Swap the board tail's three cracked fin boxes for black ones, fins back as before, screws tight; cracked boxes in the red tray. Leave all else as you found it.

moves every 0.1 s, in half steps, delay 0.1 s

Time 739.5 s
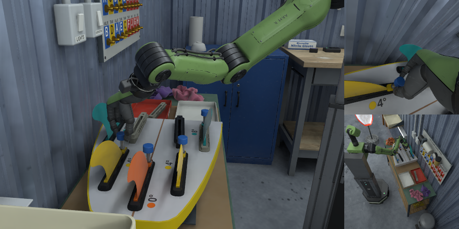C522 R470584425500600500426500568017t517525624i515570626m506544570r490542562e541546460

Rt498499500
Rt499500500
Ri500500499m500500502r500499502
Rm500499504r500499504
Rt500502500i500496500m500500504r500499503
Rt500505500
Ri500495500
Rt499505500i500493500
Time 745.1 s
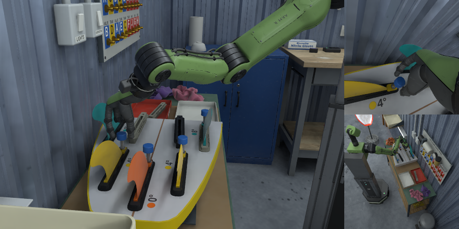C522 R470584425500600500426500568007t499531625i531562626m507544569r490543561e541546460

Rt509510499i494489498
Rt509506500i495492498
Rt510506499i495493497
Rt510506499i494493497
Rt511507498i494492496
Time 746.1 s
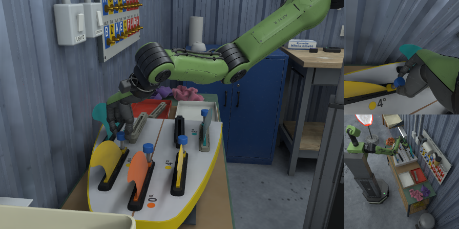C522 R470584425500600500426500568010t512530625i518564626m507544569r490543561e541546460

Rt502498500i498502500
Rt500495500i499504500
Ri501504500
Rt494498499i506502499
Rt488502500i511498500
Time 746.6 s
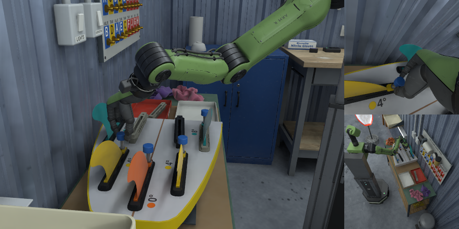C522 R470584425500600500426500568015t515526625i515568626m507544569r490543561e541546460

Rt485506500i513494500
Rt490508500i510493500
Rt498509499i503492499
Rt506511499i497490498
Rt509511498i494489497
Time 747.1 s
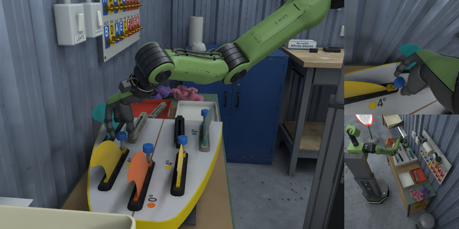C522 R470584425500600500426500568005t499533624i531561625m507544569r490543561e541546460

Rt509506500i494492498
Rt509506500
Rt510506499i495493497
Rt510507498i494492497
Rt511507498i494492497
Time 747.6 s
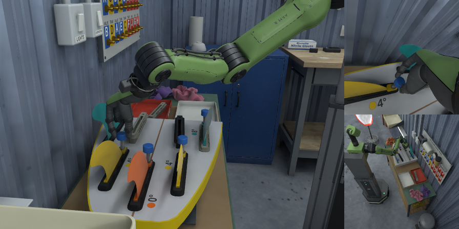C522 R470584425500600500426500568003t503534625i527560626m507544569r490543561e541546460

Rt511508497i494492496
Rt511509497i495491497
Rt510510497i495490497
Rt508511497
Rt503499500i497501500
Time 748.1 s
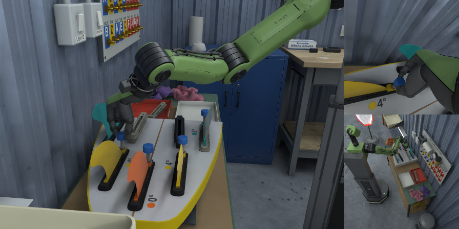C522 R470584425500600500426500568010t512529625i518564626m507544569r490543561e541546461

Rt501496500i499504500
Rt501496499
Rt497497499i504503499
Rt490500500i510499500
Rt485505500i513496500
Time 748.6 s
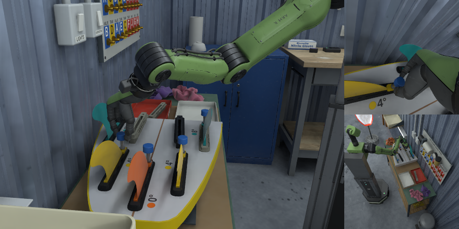C522 R470584425500600500426500568016t515525624i516568626m507544569r490543561e541546460

Rt487508500i512493500
Rt494508500i505493500
Rt503510500i498491499
Rt508511499i494489497
Rt510507499
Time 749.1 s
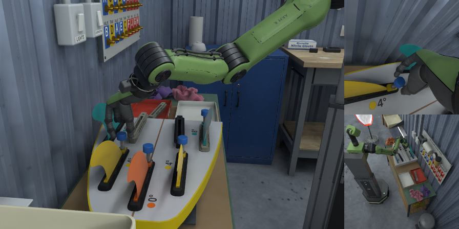C522 R470584425500600500426500568002t500534624i530560626m507544569r490543561e541546460

Ri495492497
Rt510506499
Rt510506499i494493497
Rt511507498i494492497
Rt511508498i494492497
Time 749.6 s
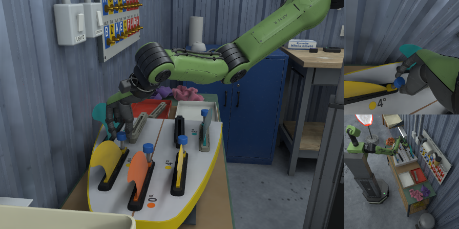C522 R470584425500600500426500568005t505533624i525562626m507544569r490543561e541546460

Rt511509497i494491496
Rt511510497
Ri497489497
Rt504500500i497500500
Rt503497500i498502500
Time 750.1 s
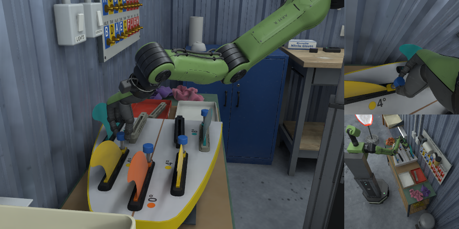C522 R470584425500600500426500568010t513529625i517565626m507544569r490543561e541546461

Rt502495499i499504499
Rt499496499i501503499
Rt493499500i507501500
Rt487503500i512497500
Rt486507500i514493500
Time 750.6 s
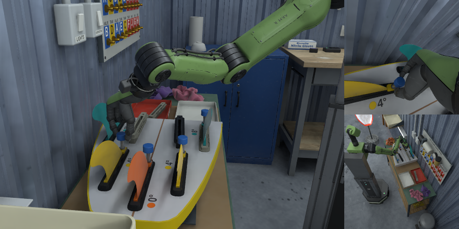C522 R470584425500600500426500568017t512525624i518569625m507544569r490543561e541546460

Rt491508500i508493500
Rt499509500i501492500
Rt506511499i495490498
Rt509511499i494488497
Rt509506500i495492498
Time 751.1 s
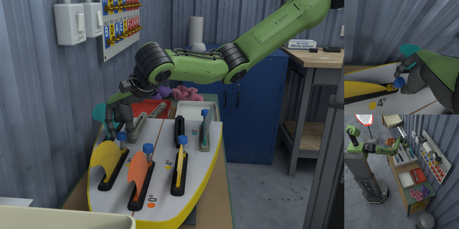C522 R470584425500600500426500568001t501535624i529559625m507544569r490543561e541546460

Rt509506499
Rt510506499i495493497
Rt511506498i494492496
Rt511507497i493492496
Rt512508497i494492496
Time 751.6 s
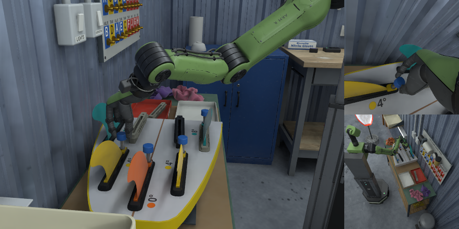C522 R470584425500600500426500568005t504533624i526561626m507544569r490543561e541546460

Rt511510497i494491497
Rt510511497
Ri497489497
Rt502499500i498501500
Rt501495500i499504500
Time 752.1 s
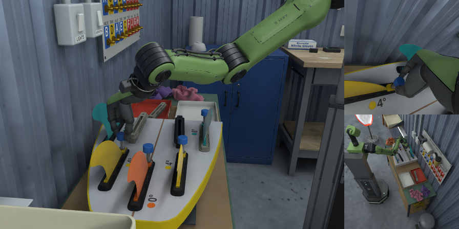C522 R470584425500600500426500568010t514530624i516565626m507544569r490543561e541546461

Rt500495500i501504500
Rt495497500i505502500
Rt489502500i510499500
Rt486506500i514495500
Rt488507500i511493500
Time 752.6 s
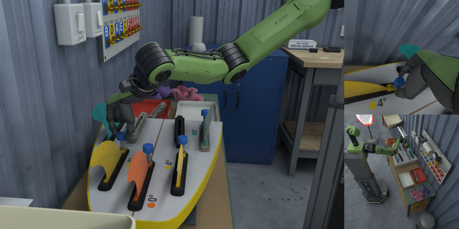C522 R470584425500600500426500568015t507526625i523568626m507544569r490543561e541546460

Rt496508499i504492499
Rt504510499i497490498
Rt509512498i494488497
Rt510507500i495492498
Ri495493498
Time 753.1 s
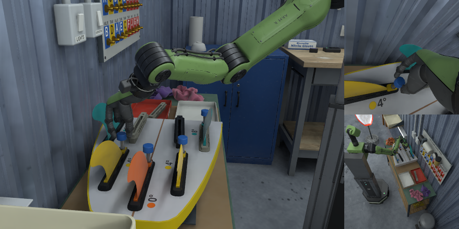C522 R470584425500600500426500568001t501536624i529558625m507544569r490543561e541546460

Rt509505499i494493497
Rt509506498i494493497
Rt510507498i494492497
Rt511508497i494492496
Rt511509497i494491497
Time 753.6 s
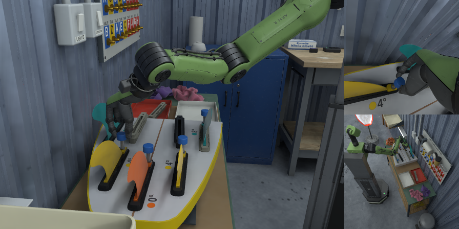C522 R470584425500600500426500568006t506532625i524562626m507544569r490543561e541546460

Rt510510497
Rt508511497i497489497
Rt503500500i497500500
Rt501497499i498503499
Rt501496499i500504499
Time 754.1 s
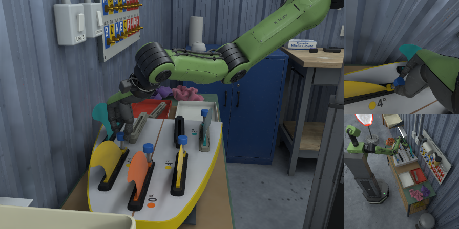C522 R470584425500600500426500568012t515528625i515566626m507544569r490543561e541546461

Rt498497500i503503500
Rt492499500i509500500
Rt486504500i513496500
Rt486507500i512493500
Rt493508500i507493500
